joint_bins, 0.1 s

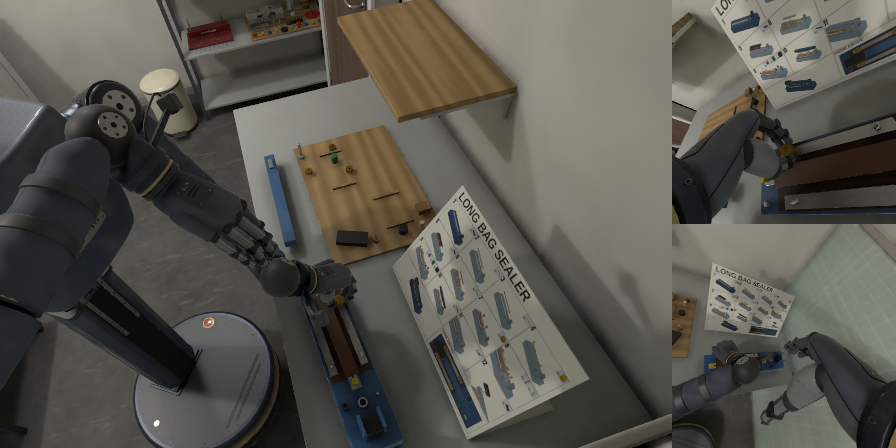R joints 116 15 -82 111 81 -98 94, 440 29 439, 0 0 -100, 100 0 0, 96, tips 15 -12 123, 21 106 124, 4 106 125, -13 107 122, -28 104 102. L joints 28 3 -34 93 -20 -109 75, 547 130 90, 0 0 -100, -61 -79 0, 13, tips 15 -33 124, 24 -61 125, 6 -62 125, -10 -40 62, -21 -39 56. Torso joints 809. Camera 728 -245 931, -24 55 -80, 95 30 -8

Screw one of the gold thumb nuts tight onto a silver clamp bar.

128 128 128 128 128 128 128 255 128 128 128 128 128 128 128 128 128 128 128 128 128 128 128 128 128 128 128 128 128 128 0 128 125 127 128 129 127 128 129 127 128 128 126 128 128 128 128
